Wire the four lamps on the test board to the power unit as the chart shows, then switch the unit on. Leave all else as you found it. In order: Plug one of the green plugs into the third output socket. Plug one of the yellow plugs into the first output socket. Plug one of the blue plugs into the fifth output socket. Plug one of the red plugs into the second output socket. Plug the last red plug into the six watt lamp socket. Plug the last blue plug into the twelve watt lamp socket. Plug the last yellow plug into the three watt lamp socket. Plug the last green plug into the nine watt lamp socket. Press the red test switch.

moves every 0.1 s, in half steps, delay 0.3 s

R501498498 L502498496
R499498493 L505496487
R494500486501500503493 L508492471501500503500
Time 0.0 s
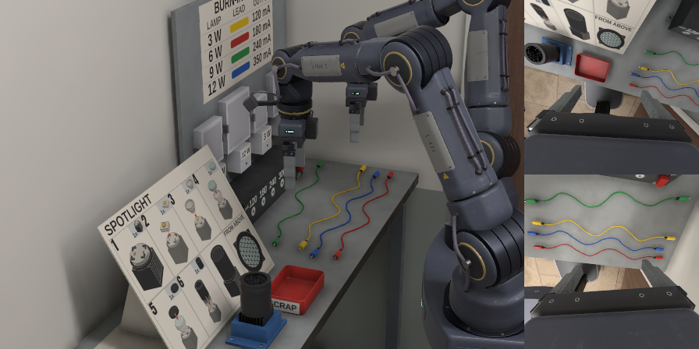C523 R554683746500600500520500598110e614593707 L513673656500600500520500598110e562596596

R483500476503500508500 L517486444502500505500
R473500464503500511494 L525480416501500507500
R467502454503500513500 L531474395503500508500
R464504452503500513494 L531474386503500508500
R462504451503500513500 L532474384500500509500
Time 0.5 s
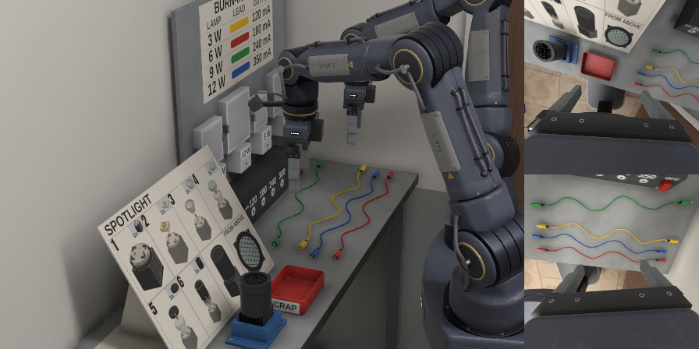C523 R551684742496600501520500598098e615593706 L516671647498600500520500598110e565594590

R462504451502500514494 L531474386500500509500
R462502451502500514500 L534472385503500508500
R464502452503500513494 L532472384501500507500
R464502452504500513500 L532472384500500509500
R464504452503500515494 L532474384500500509500
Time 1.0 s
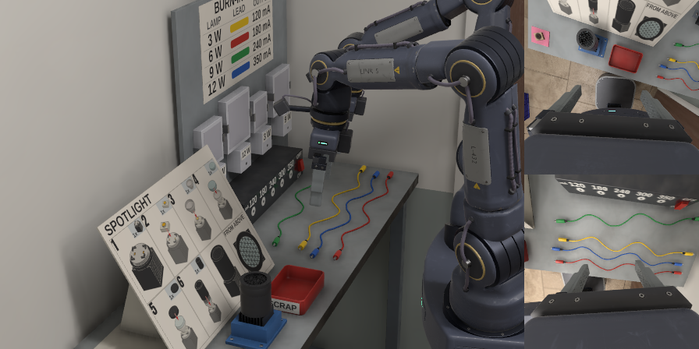C523 R540685729484599503520500598085e616592705 L525664617489599503520500598110e581589561

R464502452502500514500 L535472383500498509500
R464502452502500514494 L534472385501498507500
R464504452502500514500 L533472382501500507500e573568418
R464504452503500513495 L532472384500500509500e569574427
R463504454503500513500 L533472387500500509500
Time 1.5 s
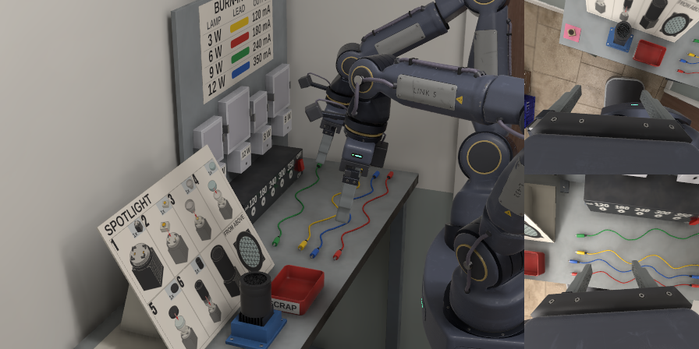C523 R531686718473596506520500598073e615592705 L533658589481598504520499598110e601599532

R464502457503500513500 L530474392501500507500
R473502464503500513500 L525478412499498506500
R481502475 L518484438498498504500
R490500488500498504500 L511490465499500502500
R495500497499498502497 L505494487
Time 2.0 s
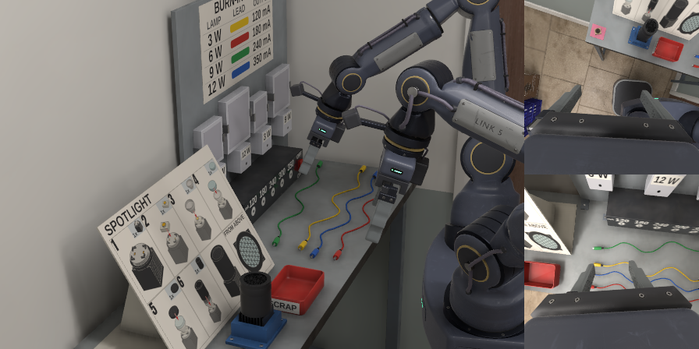C523 R520688704461592508520500598062e610593705 L542650556472596507520499598110e620618515

hold
hold
R502498501
hold
hold
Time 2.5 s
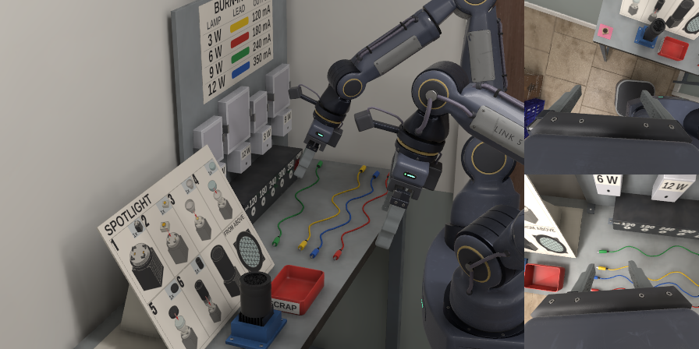C523 R518688701458591508519500598059e608593705 L544649549471595506520499598110e625623513

hold
hold
hold
R504500502 L502498501
Le496504495
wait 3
B500499498
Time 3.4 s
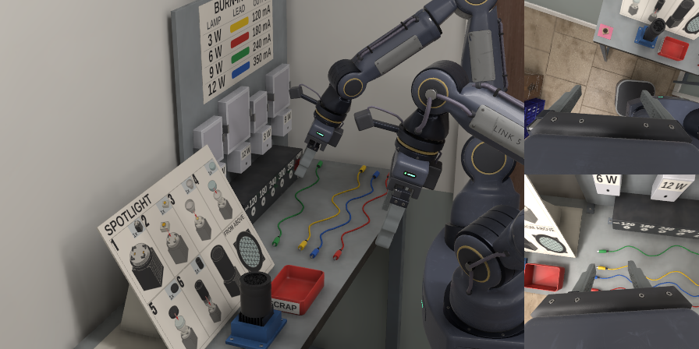C523 R518688701458591508519500598059e608593705 L544649550471595506520500598110e625623512

B502493488
B505482471
B508472454
B509468446
B508469447
B506475458
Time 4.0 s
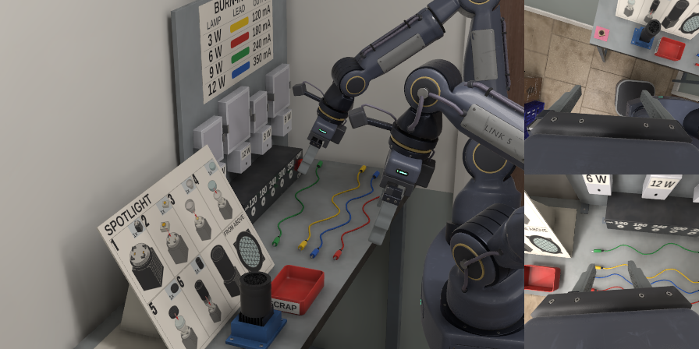C523 R521687708459591510523500597059e611593709 L541649555471595508524499597110e619624516

R502496494502500501500 B504485474
hold
hold
hold
hold
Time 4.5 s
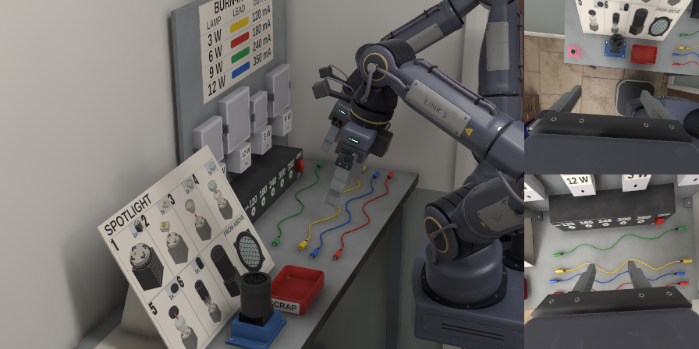C523 R537688740461591516539500592059e626593724 L531648586473596512540500592110e602624532

hold
E507501
E529503
E561507
E593511
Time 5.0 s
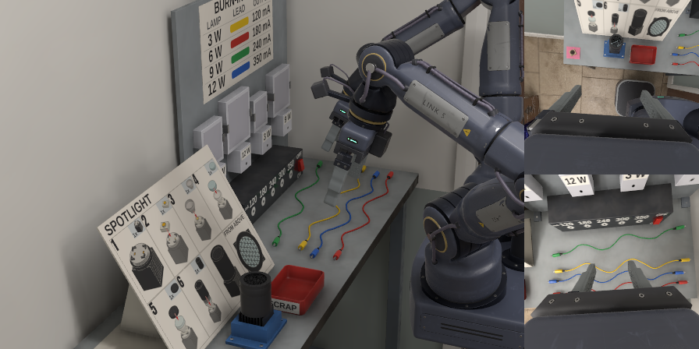C523 R537688739461590517539500592059e626593724 L531649585473596512540500592110e601624532

E613514
E615514
E597512
E564508
hold
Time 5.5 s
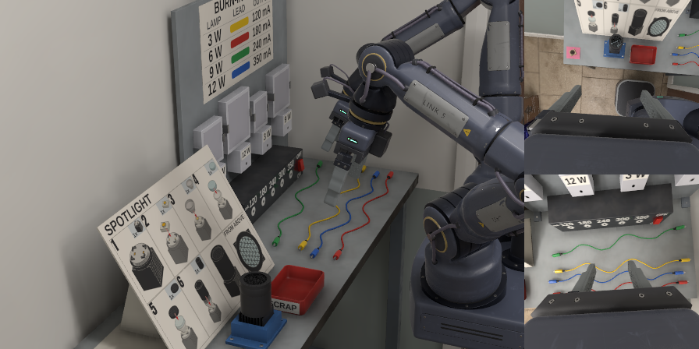C523 R537688739461590517539500592059e626593724 L531649585473596512540500592110e601624532

hold
hold
hold
hold
hold
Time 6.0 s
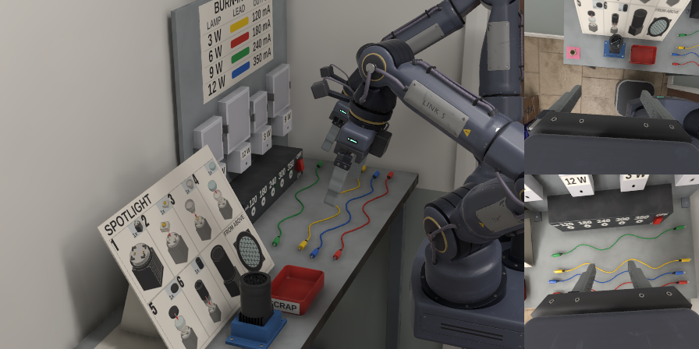C523 R537688739461590517539500592059e626593724 L531649585473596512540500592110e601624532

R494504492500492500500
R487510482499482498492
R476518466499468496500
R465526451499456496485
R457530442498448494500
R453530437498446494493
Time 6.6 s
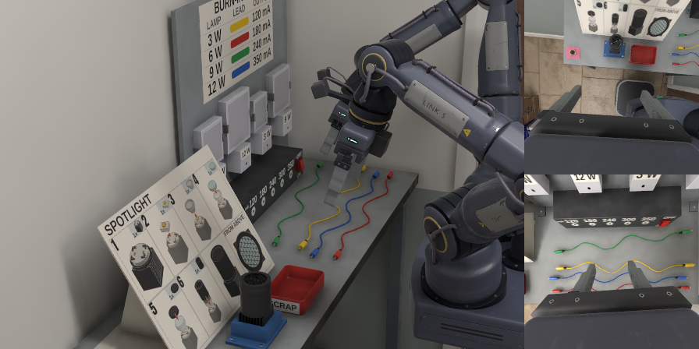C523 R535689736460591513531500595059e624593725 L531649585473596512540500592110e601624532

R450530433499446496500
R450532433501444494493
R453532433501444494500
R454530435501444494496
R456530441502446496500
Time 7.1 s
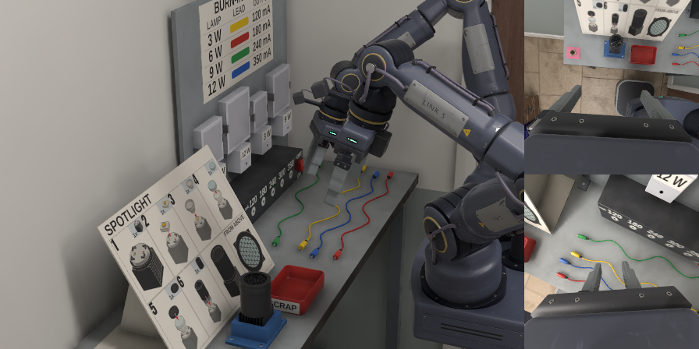C523 R522698720464593494482500598031e609598731 L531649585473595512540500592110e601624532

R458532444504446495500
R464532449505446497500
R469532456503446498500
R477534467503448498500
R483534476505452497500
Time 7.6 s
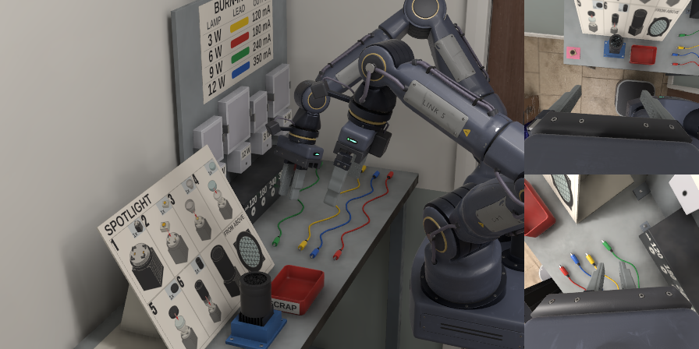C523 R510707703477595480435500576026e589610737 L531649585473596512540500592110e601624532

R490528483503464498500
R496520491502476499500
R499510498
hold
R501498502501500502500
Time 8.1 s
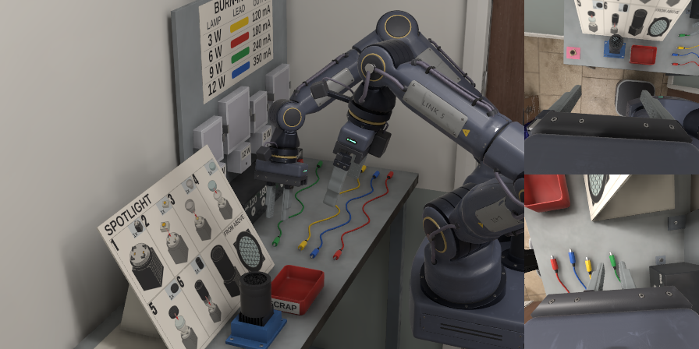C523 R504716695489597476409500542026e574622738 L530649585473596512540500592110e601624532

R503498500
hold
hold
hold
R501510502500496500500
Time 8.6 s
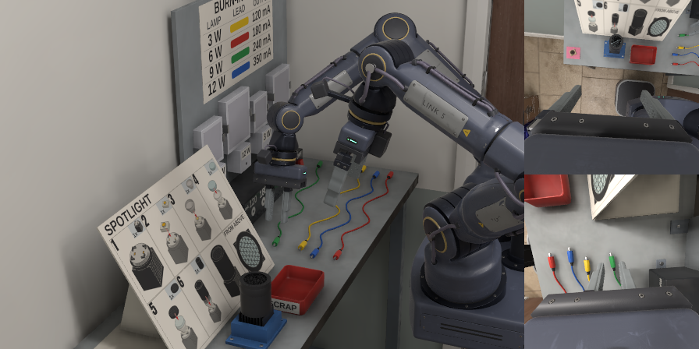C523 R504717695490597477408500539026e573624738 L531649585473596512540500592110e601624532

R500524500498492501500
R500538500498486501500
R501544502500484500500
R501542502500488500500
R502534499500494500500e487528509
R503524500e492520506
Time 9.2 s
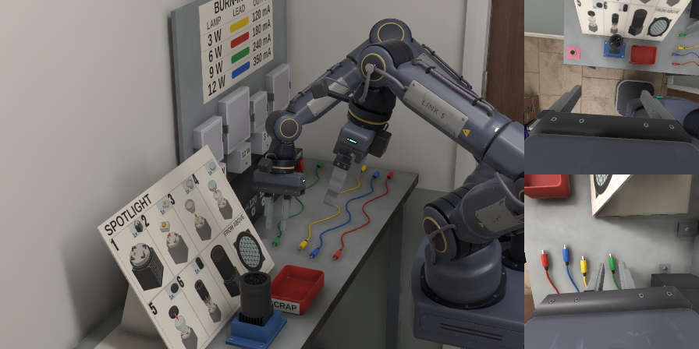C523 R504722695491596475406500533026e571627739 L531649585473596512540500592110e601624532

R503512500
R503504500
hold
hold
R501498502500500500474
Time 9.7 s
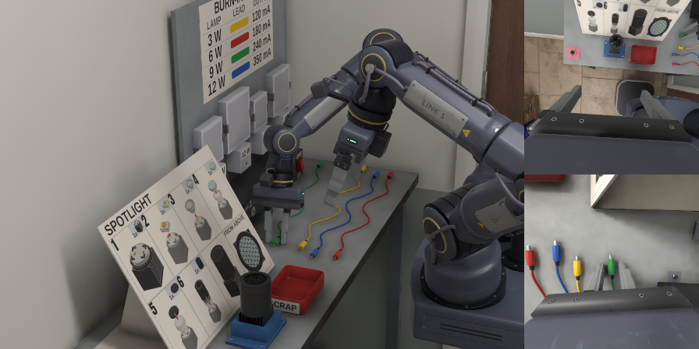C523 R504730695493597475404500528026e568633740 L531649585473596512540500592110e601624532

hold
hold
hold
hold
hold
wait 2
